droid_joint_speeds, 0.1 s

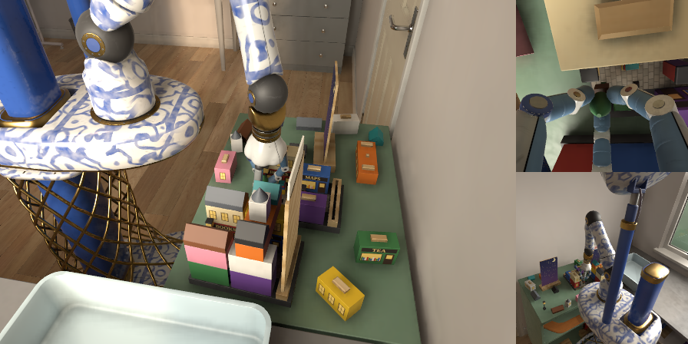R joints 5 39 -17 125 42 28 -11, 393 -88 80, -4 15 -99, 69 -72 -13, 18, tips 0 -18 147, 13 7 147, -16 9 147. Torso joints 584. Base. Camera 434 -728 649, -7 76 -65, 100 8 -1

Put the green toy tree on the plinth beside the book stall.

[0.06, 0.09, 0.08, -0.01, 0.07, -0.09, -0.06, 0.98, 0.000, 0.000, 0.000, 0.000, 0.000, 0.000, 0.000, 0.000, 0.000, 0.000, 0.000, 0.000, 0.00]
